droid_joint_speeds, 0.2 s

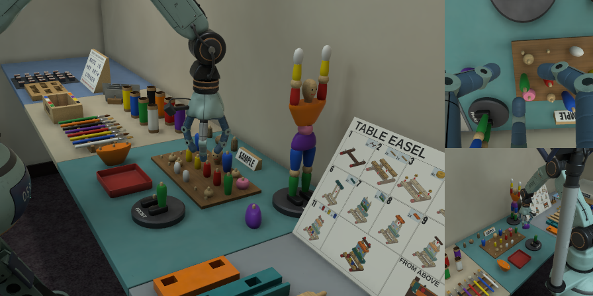R joints -2 33 102 -1 39 -72, 488 19 154, -1 -1 -100, 26 97 -1, 50, tips 0 -33 147, 28 17 146, -28 16 146. Torso joints 287. Base. Camera 318 -963 593, 20 90 -40, 98 -20 2

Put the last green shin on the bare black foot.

[-0.15, 0.62, -0.93, -0.02, 0.33, 0.72, 0.65, 0.000, 0.000, 0.000, 0.000, 0.000, 0.000, 0.000, 0.000, 0.000, 0.000, 0.000, 0.000, 0.00]
